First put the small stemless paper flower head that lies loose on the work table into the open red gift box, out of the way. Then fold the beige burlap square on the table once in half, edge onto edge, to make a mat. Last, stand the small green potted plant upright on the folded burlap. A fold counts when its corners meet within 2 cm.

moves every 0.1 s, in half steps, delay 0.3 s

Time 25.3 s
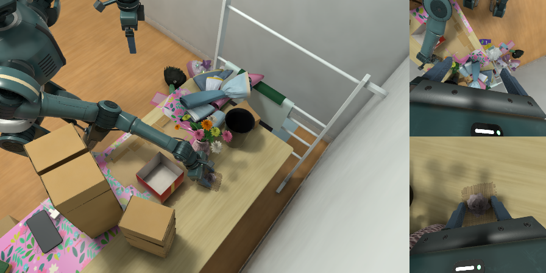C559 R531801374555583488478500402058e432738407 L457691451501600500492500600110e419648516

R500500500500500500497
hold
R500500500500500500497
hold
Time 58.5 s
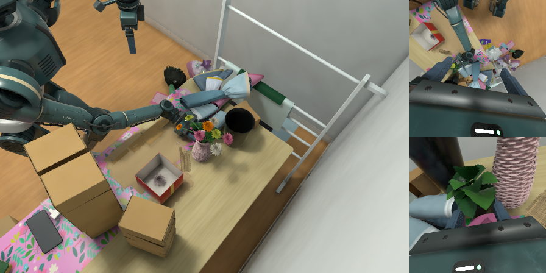C559 R525798422583536457454500411057e422750407 L457691451501600500492500600110e419648516

R500500500500500500495
hold
hold
hold
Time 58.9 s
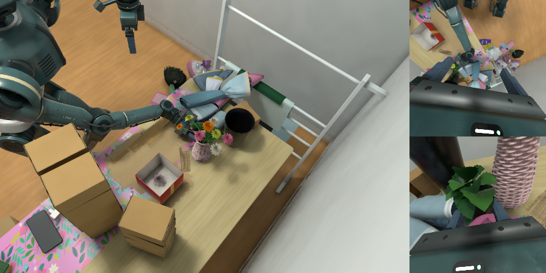C559 R525798421583536457454500411054e422750407 L457691451501600500492500600110e419648516

R483494506
R467486512
R454484513500502500500
R446484509499504498500e462536474
R432490498499508498500e457538471
R420496487499510498500e448540472
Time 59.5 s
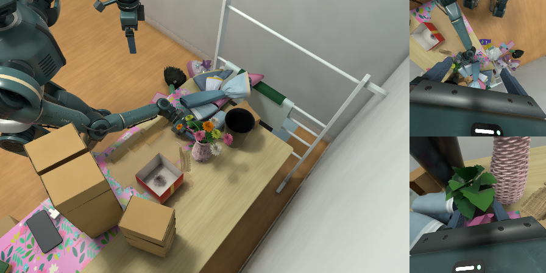C559 R520797423583536457454500411054e419754404 L457691451501600500492500600110e419648516

R414498477500516500500e445536474
R416496469500520500500
R424494456499524498500
R434490442499526498500
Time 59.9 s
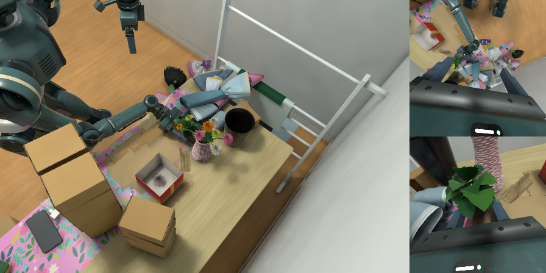C559 R505795422580536452448500414054e409762398 L457691451501600500492500600110e419648516

R454484429500528500500e478512474
R481476422500528500500e498502475
R513470425500524500500
R535468437500518500500
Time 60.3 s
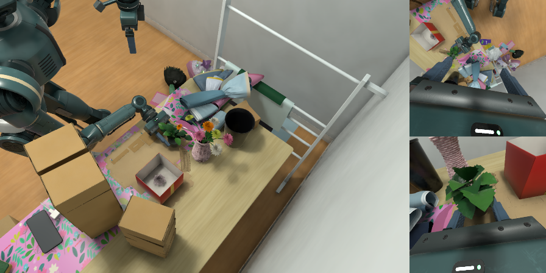C559 R491794414572536441436501423054e398768394 L457691451501600500492500600110e419648516

R542472454498512501500
R536480472499506498500
R522488486499502498500
hold
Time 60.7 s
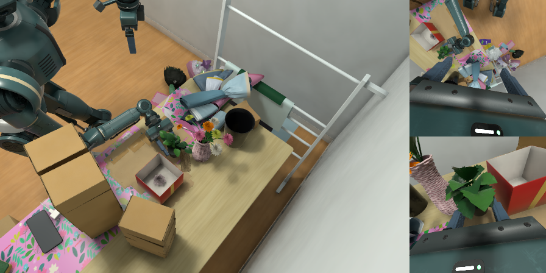C559 R492788399561536429424500435054e400767390 L457691451501600500492500600110e419648516

hold
hold
R507508503500506500500
R515518505500512500500
R519524504501512502500
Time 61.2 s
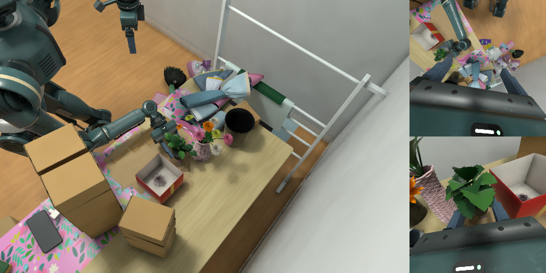C559 R497785395559535427422500437054e404765390 L457691451501600500492500600110e419648516

R521528503501508502500
R521530503500504500500
R517530504500502500500
R510526501
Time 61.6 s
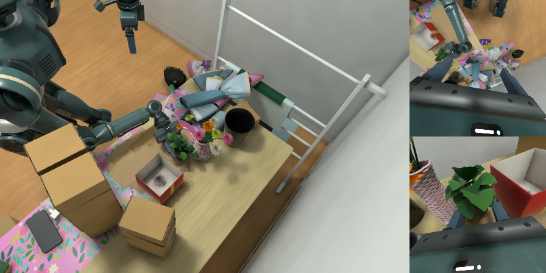C559 R499788395555535424419500441054e408763394 L457691451501600500492500600110e419648516

R504520500
R501514502
hold
R500500500
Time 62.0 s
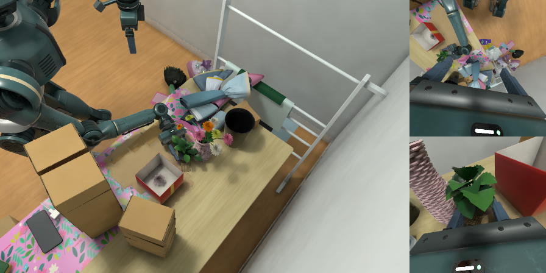C559 R503795395552536422417500444054e412760399 L457691451501600500492500600110e419648516

hold
hold
R500502500
R502504499499500498500
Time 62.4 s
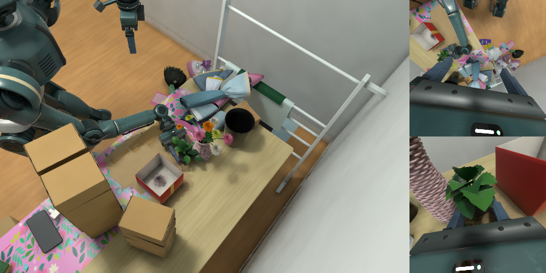C559 R503796396552536423417500444054e413759399 L457691451501600500492500600110e419648516

R502506499
R500508500e505498497
R500510500
R500510500
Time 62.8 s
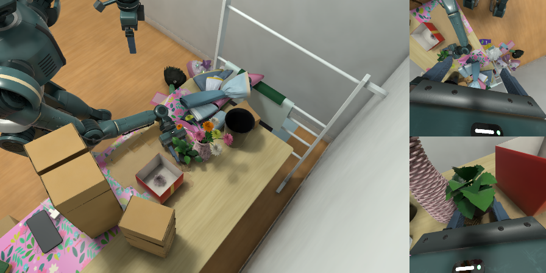C559 R503797395552535423417500444054e413759399 L457691451501600500492500600110e419648516

R498498501
hold
R500500500
hold
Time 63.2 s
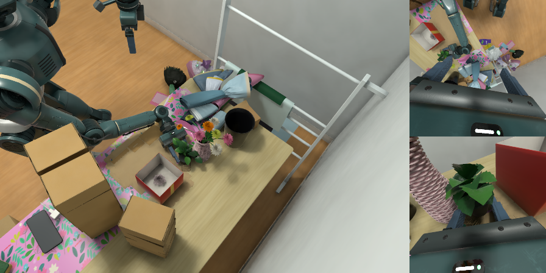C559 R503798395553534422417500444054e414759399 L457691451501600500492500600110e419648516

hold
hold
R500500500502500499510
R500500500502500499508
R500500500
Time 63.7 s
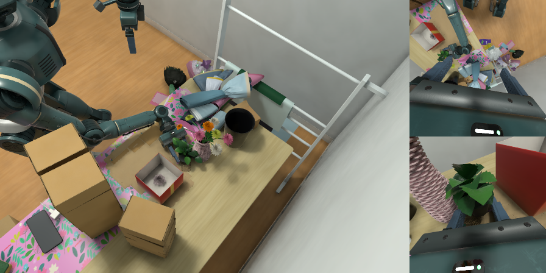C559 R503798395553535422417500444053e413759399 L457691451501600500492500600110e419648516

hold
R496498505
R488496518
R479496530
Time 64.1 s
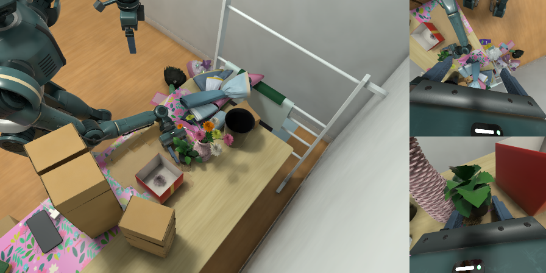C559 R503798395553535423417501444061e413759399 L457691451501600500492500600110e419648516

R471494540
R467490545498500501506
R463486550
R462486551500500500508
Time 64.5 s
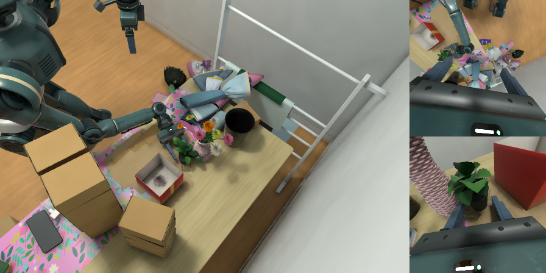C559 R501797399553535423417501444061e412760400 L457691451501600500492500600110e419648516

R459482555e481504522
R462482551500500500503e484502520
R468484539e491502515
R480490525e497500507
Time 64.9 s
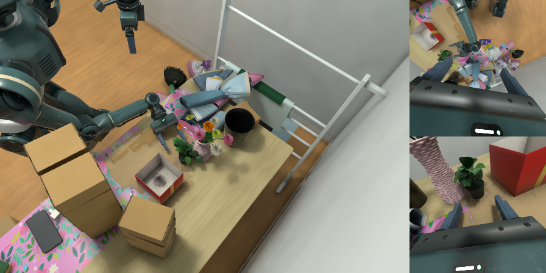C559 R492794410553536423417501444074e407761405 L457691451501600500492500600110e419648516

Re503498501
R499498503
hold
hold
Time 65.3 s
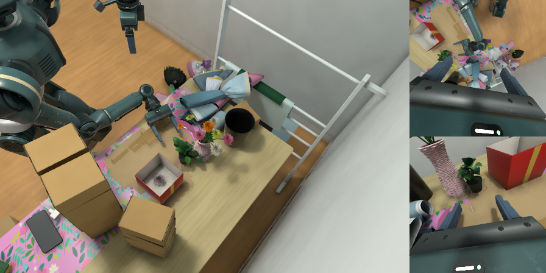C559 R486791418553535423417501444077e405762408 L457691451501600500492500600110e419648516

hold
hold
hold
hold
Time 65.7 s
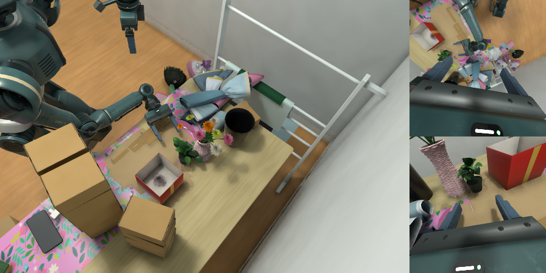C559 R487791418553535423417500444077e405762408 L457691451501600500492500600110e419648516

hold
hold
hold
hold
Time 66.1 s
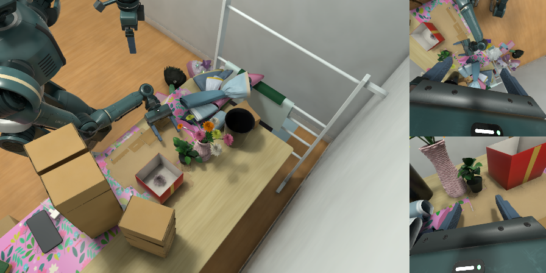C559 R487791418553535423417501444077e405762408 L457691451501600500492500600110e419648516

done
